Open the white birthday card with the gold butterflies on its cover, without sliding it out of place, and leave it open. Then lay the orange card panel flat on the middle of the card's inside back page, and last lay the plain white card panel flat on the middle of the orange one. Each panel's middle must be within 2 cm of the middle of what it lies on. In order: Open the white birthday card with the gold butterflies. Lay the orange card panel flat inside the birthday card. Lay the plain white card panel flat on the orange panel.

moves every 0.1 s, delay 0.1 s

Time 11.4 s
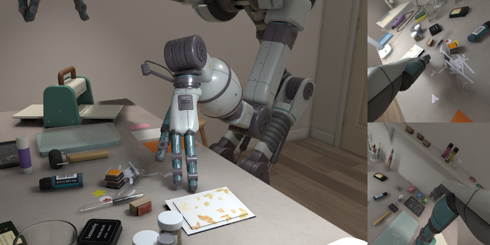C517 R413501488500600501419500441119t521486652i530630654m506630655e416463617 L494583444497597524488476596035t572372592i538323620m506311626e553586533

L500506500
L500499500
hold
hold
hold
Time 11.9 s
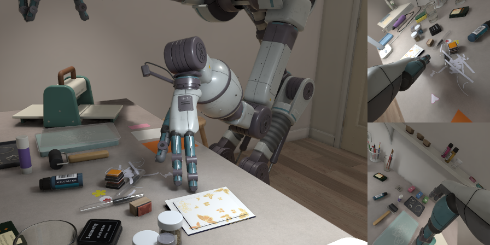C517 R413501488500600501419500441119t521486652i530630654m506630655e416463617 L494584444497597523488477597035t572372592i538323620m506310625e554586533

hold
hold
L502500497
L504500494501500499500
L505500491
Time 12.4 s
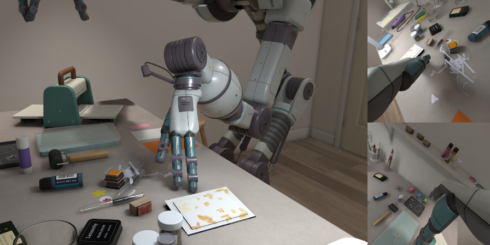C517 R413501488500600501420500441119t521486652i530630654m506630655e416463617 L494584444497597524488476596035t572372592i538323620m506310625e554586533

L505500490
L505497492
L505493494
L505489496
L505487496499501500500
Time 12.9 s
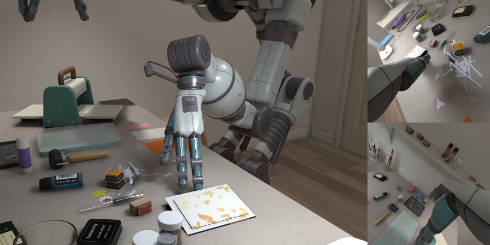C517 R413501488500600501419500441119t521486652i530630654m506630655e416463617 L497582440497597524488475596035t572372592i538323620m506310626e554585529

L506486495498501500500
L506487494497502500500
L508486490497503499500
L511484486496503499500
L513484483495503500500
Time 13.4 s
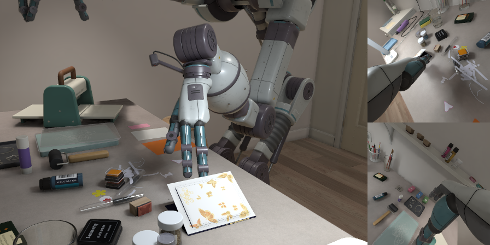C517 R413501488500600501420500441119t521486652i530630654m506630655e416463617 L500575436499598520491479597035t572372592i538323620m506310626e555583525

L514486482495503500500
L515489479496503500500
L515494478496503500500
L515499477495503500500
L515502476495503500500
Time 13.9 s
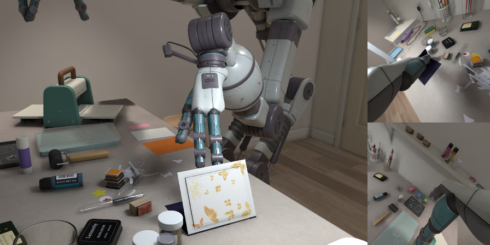C517 R413501488500600501419500441119t521486652i530630654m506630655e416463617 L508568425500599512497488599035t572372592i538323620m506310626e561582517

L515505477496503500500
L514508478496503500500
L514511478495503501500
L513512480495502501500
L510511486497502500500
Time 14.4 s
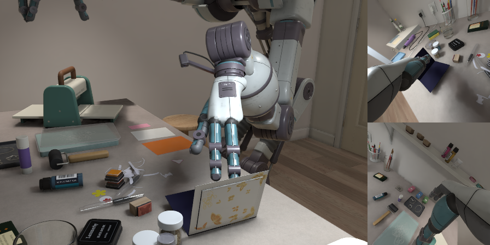C517 R413501488500600501420500441119t521486652i530630654m506630655e416463617 L516572412501600504503496600035t572372592i538323620m506310626e569582514

L507507490498501500500
L503504495
hold
hold
hold
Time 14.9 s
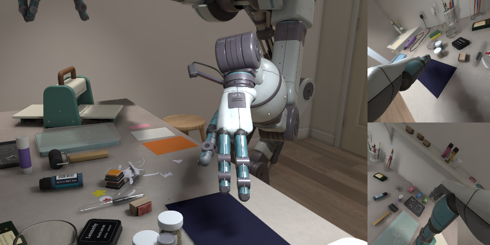C517 R413501488500600501420500441119t521486652i530630654m506630655e416463617 L519575407500600501505499600035t572372592i538323620m506310626e573583514

Lt504502501i499502502
L500500500t521520512i497512513m500508508
Lt527553534i495526523m499526520
Lt503587552i494537527m499538522
Lt452607550i495534520m499540517
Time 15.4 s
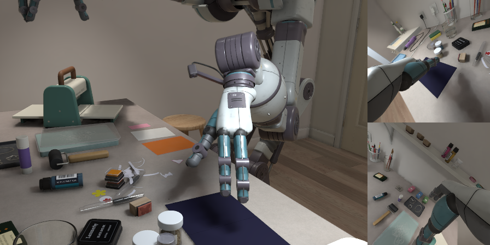C517 R413501488500600501419500441119t521486652i530630654m506630655e416463617 L519575407500600501505499600050t598406614i534342638m506329641e573583514

Lt426591528m500527510
Lt446548508i499510504m500520505
Lt478523497
Lt489510497
hold
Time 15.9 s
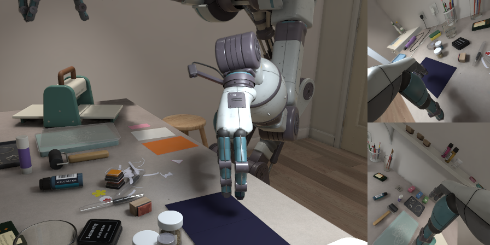C517 R413501488500600501419500441119t521486652i530630654m506630655e416463617 L519575407500600501505499600119t529510653i530370653m506369655e573583514

hold
hold
L497500504499502500500t499497501i500505501m500504500
L493499508498504501500t500495501i500507501m500505499
L487499514498506502500t500496501i500507501m500504500
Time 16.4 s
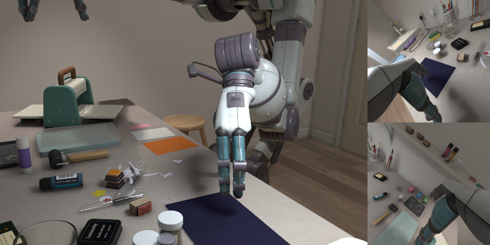C517 R413501488500600501419500441119t521486652i530630654m506630655e416463617 L518575409500600500507500600119t521512652i530374654m506372655e573583514

L482498518497509502500t500496501i500505500m500505500
L476498523495512503500t500494500i500504500m500505500e507508514
L473498527495514504500i500504500m500505500
L472498528495514504500t500496500i500503500m500505500e513508513
L472498528494514504500t500496500i500504500m500505500e517506510
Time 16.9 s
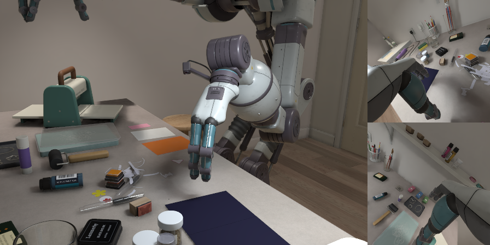C517 R413501488500600501420500441119t521486652i530630654m506630655e416463617 L506574420495600492527509596102t522503653i530382655m506380654e575587521

L473498528494515504500t500495500i500504500m500505500
L473499529495515504500m500505500
L473498528495515505500t500499500m500501500
L473498527495515505500t500495500i500504500m500502500
L473498527495515504500t500499500i500501500m500501500
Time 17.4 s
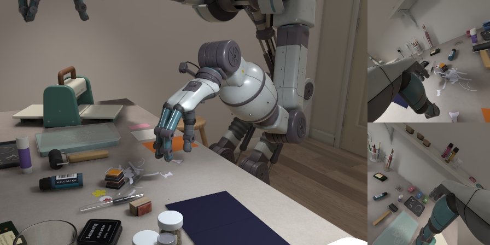C517 R413501488500600501419501441119t521486652i530630654m506630655e416463617 L490573435485597484551522583092t522499653i530387655m506386654e582590528

L474499527495514504500t500496500i500502500m500502500
L474498527495514504500t500501500i500498500m500501500
L474498527495515504500m500499500
L475499527495515504500m500499500
L475499527495514505500
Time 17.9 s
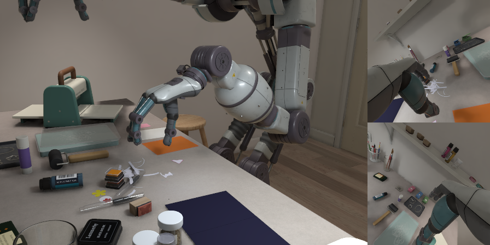C517 R413501488500600501419500441119t521486652i530630654m506630655e416463617 L475572450474594480570533563089t522496653i530387655m506387654e586592531

L477501525496512504500
L479505523497510503500
L481510521498507502500
L484513517499504501500
L488511512e500502507
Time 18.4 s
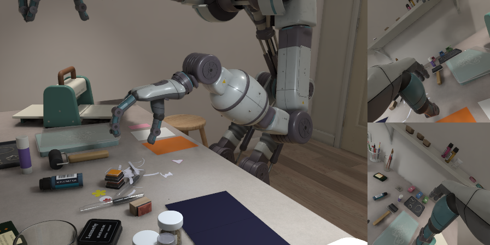C517 R413501488500600501419500441119t521486652i530630654m506630655e416463617 L463574463466592479578540547090t522497653i530387655m506386654e589593533

L493508507500500501500e504500501
L497504504e504500498
hold
hold
hold
hold
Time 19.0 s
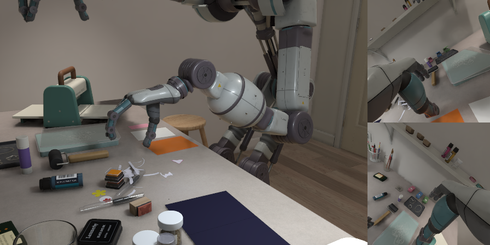C517 R413501488500600501419500441119t521486652i530630654m506630655e416463617 L460577466465591479578541547090t522497653i530387655m506386654e589593534

L501502498
L502504497
L501505498
L500505499
L500505500
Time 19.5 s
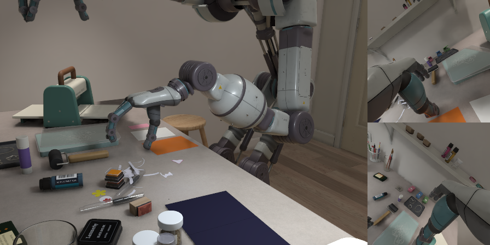C517 R413501488500600501419500441119t521486652i530630654m506630655e416463617 L461579465465591479578541547090t522497653i530387655m506386654e590593534

L500500500
hold
hold
Lt500501500
hold
hold
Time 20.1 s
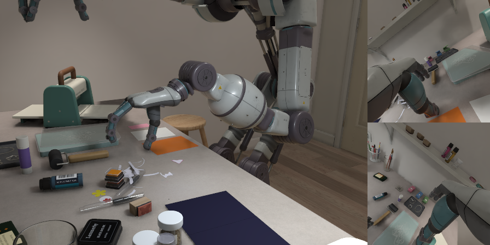C517 R413501488500600501419500441119t521486652i530630654m506630655e416463617 L461579465465591479578541547090t522497653i530387655m506386654e590593534

L500502500
L501503500
L502503501
L504503502
L507502504
L511502506t499504499
L513502507
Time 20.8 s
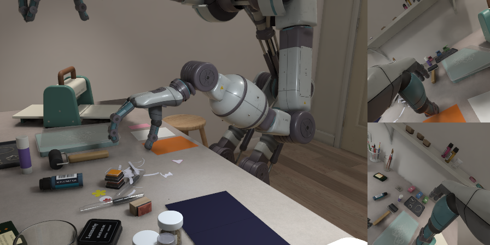C517 R413501488500600501419500441119t521486652i530630654m506630655e416463617 L463579466465591479578541547088t522495654i530387655m506386654e592593535

L514502508t499505499
L515502508t500505500
L515502508
L514502508t500505500
L512502507
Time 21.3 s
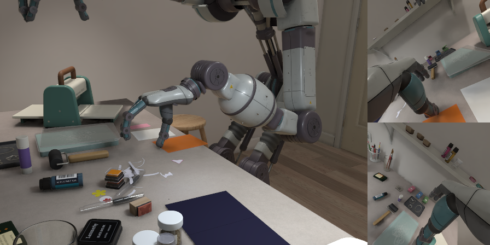C517 R413501488500600501419500441119t521486652i530630654m506630655e416463617 L470579470465591479578541547089t521496653i530387655m506386654e599594539

L508503505t500505499
L505503503
L503503501
Lt500506500
hold
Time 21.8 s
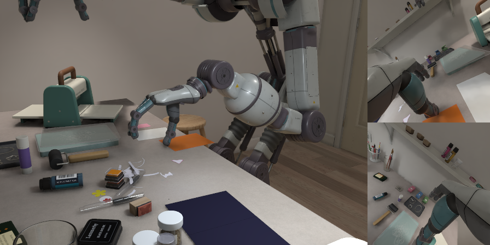C517 R413501488500600501419500441119t521486652i530630654m506630655e416463617 L474579473465591479578541547089t521496653i530387655m506386654e603594541

hold
L499496499t500506499m500501500
L498490498t500503499i500501500m500502500
L500487500499500502500t500496500i500503500m500503500
L507488504498500504500t500493500i500505500m500505500
L516492510496499507500t500493500i500505500m500505500
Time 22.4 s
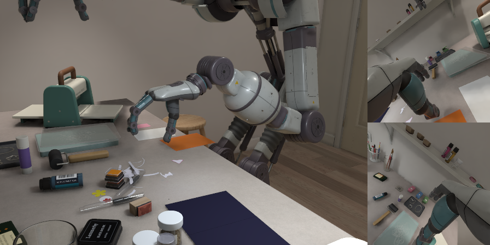C517 R413501488500600501420500441119t521486652i530630654m506630655e416463617 L474575473464591479578542547091t521499653i530388655m506388654e602594539

L524496514495499510500t500494500i500505500m500505500
L530499518494499512500t500494500i500505500m500504500
L534500519492499514500t500497500i500501500m500501500
L536500521492499515500t500493500i500503500m500502500
L537501521492499515500t500497500m500503500
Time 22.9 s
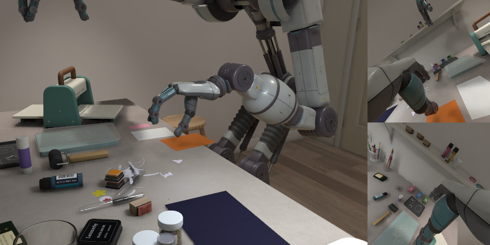C517 R413501488500600501419501441119t521486652i530630654m506630655e416463617 L486572480448580470568560543074t521490653i529395655m506395654e622594557

L537502521492499515500t500495500i500505500m500505500e557478544
L536503521492499516500t500496500i500505500m500505500e553475541
L535503521492499516500t500495500i500505500m500505500e547473538
L534504521492498515500t500496500i500505500m500505500
L531505519493499514500t500497500i500505500m500505500
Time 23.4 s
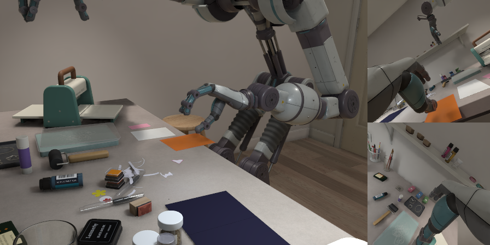C517 R413501488500600501420501441119t521486652i530630654m506630655e416463617 L505572491429557458546582533062t521483653i529401655m506401655e651582581

L527508516494499512500t500497500i501505500m500505500
L519517511496499509500t500497500i501505500m500505500
L511525507497500506500t500495500i500505500m500505500
L504530503t500493500i500505500m500505500
L497530499t500495500i500505500m500505500
